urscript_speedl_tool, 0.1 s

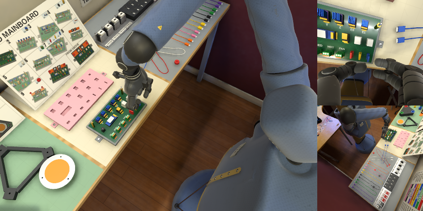R -50 821 528, 11 99 6, 41 -10 90, 16, tips 0 -20 158, 15 20 159, -15 18 159. Base. Camera 1618, 2 85 52, 100 -3 0

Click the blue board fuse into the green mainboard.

speedl(in_tool([-0.004, -0.003, 0.004, 0.25, -0.05, 1.76]), a=5)
rq_move(231)
set_thumb([0.000, 0.000, 0.000])
set_index([0.000, 0.000, 0.000])
set_middle([0.000, 0.000, 0.000])
set_base([0.000, 0.000, 0.00])
